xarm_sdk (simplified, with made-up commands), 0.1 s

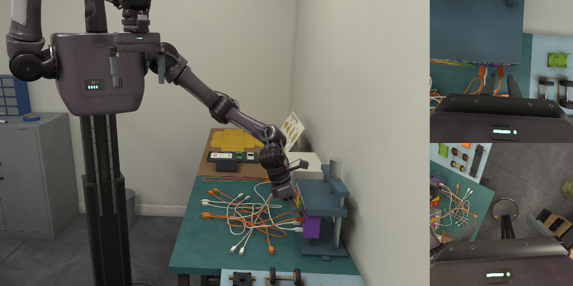R 443 37 591, 0 0 -100, 0 -100 0, 110. L 547 510 142, 22 36 -91, 85 -53 0, 26. Base. Camera 1366 -211 706, -85 44 -29, 45 89 0
right.set_servo_cartesian([442.7, 36.8, 591.2, 179.9, 0.1, 0.0])
right.set_gripper_position(850)
left.set_servo_cartesian([547.3, 510.5, 142.5, 179.8, -24.9, 58.3])
left.set_gripper_position(199)
base.move(0.0, 0.0, 0.0)

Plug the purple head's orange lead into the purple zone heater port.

right.set_servo_cartesian([442.5, 36.4, 591.3, 179.9, 0.1, 0.0])
left.set_servo_cartesian([534.6, 493.2, 148.8, 179.7, -25.6, 49.5])
base.move(0.1, 0.1, 0.0)
